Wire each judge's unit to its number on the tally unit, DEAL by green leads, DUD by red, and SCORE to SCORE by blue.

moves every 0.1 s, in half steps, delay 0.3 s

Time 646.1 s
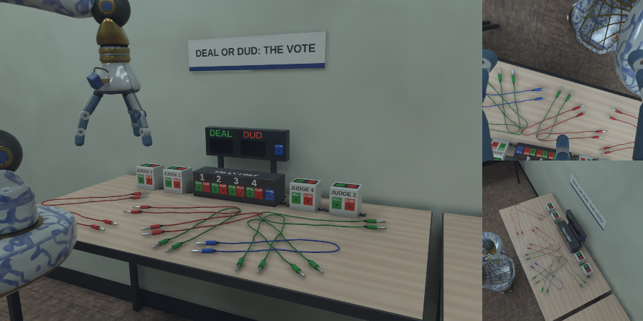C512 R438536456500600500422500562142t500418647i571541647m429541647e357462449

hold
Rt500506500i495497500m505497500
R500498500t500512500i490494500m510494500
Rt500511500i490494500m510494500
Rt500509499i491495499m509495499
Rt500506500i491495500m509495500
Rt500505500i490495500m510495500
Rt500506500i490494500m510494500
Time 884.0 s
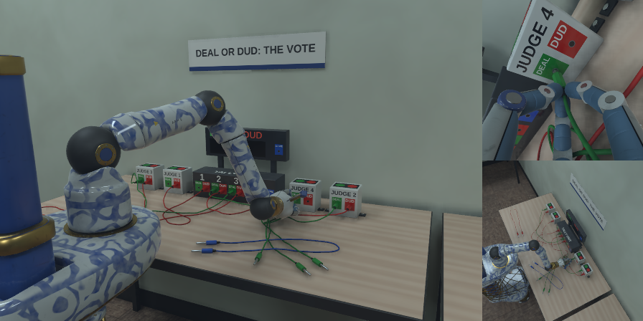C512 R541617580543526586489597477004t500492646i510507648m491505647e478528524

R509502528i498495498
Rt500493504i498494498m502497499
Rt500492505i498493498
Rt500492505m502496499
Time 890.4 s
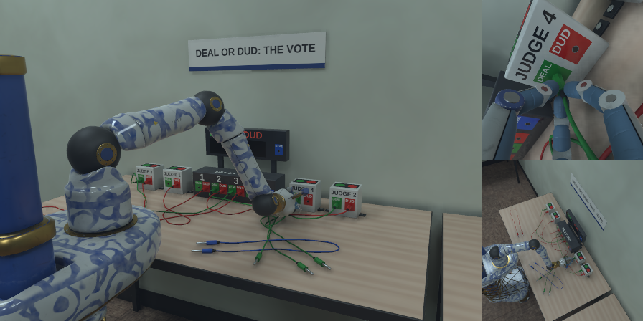C512 R542617583543527586488596476008t500486649i510505647m490504646e477528525

R506502515t500496499i504503500m495503500
R507502517t500493498i507504500m493505500
R507500514t500494498i508504501m493505500
Rt500498499i505502501m497503501
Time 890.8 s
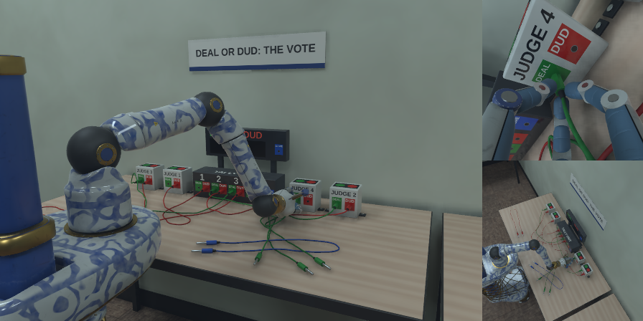C512 R543617584543527586488596476013t500483648i511507646m488505646e477529525

R501498502t500502500i502501501
hold
Rt500505500i495497500m504498500
Rt500506500m505497500
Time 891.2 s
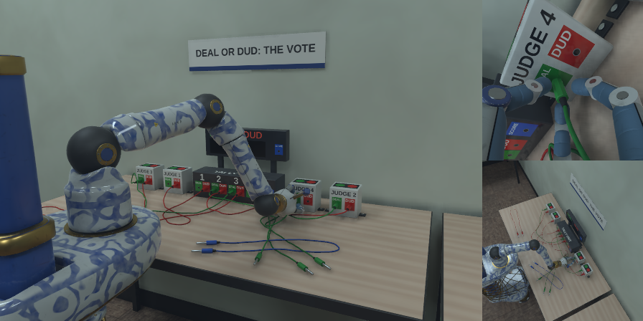C512 R544617586543527586488596476026t500478647i517510647m482510647e476530525

Rt500506500i495497500m505497500
Ri495497500m505497500
Rt500500499i495497499m505497499
Ri495497500m506497500
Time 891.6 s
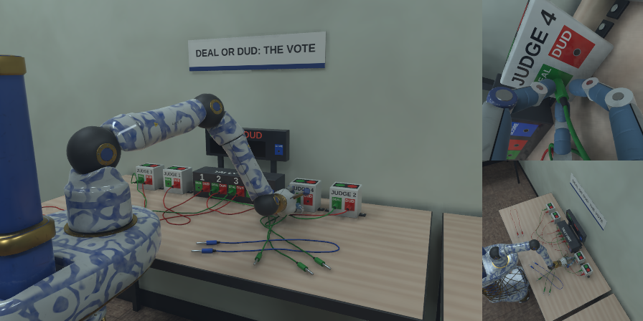C512 R544617586543527586488596476015t500484647i513508647m487507647e476530525

Rt500504499i498499499m502499499
Rt500509497i493496496m506497496
Rt500513495i488494492m511494492
Rt500514494i485491491m514492491
Rt500513494i486491491
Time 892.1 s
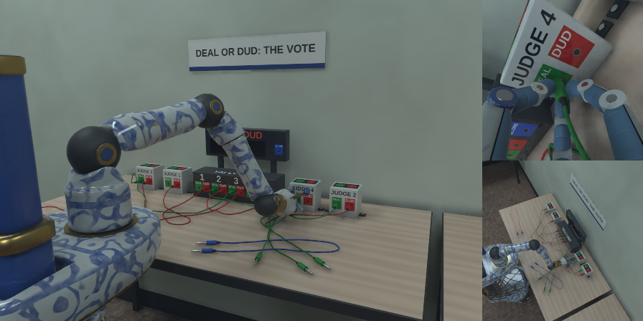C512 R544617586543527586488596476011t500484647i511506647m490506647e476530525

hold
Rm513491492
hold
hold
R499500498t500516492i483489488m517489489
R498500497i482488488m517489488
R497500495t500517491i481488487
R495500493m517489488
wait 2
R497500495t500513494i486491491m513491491
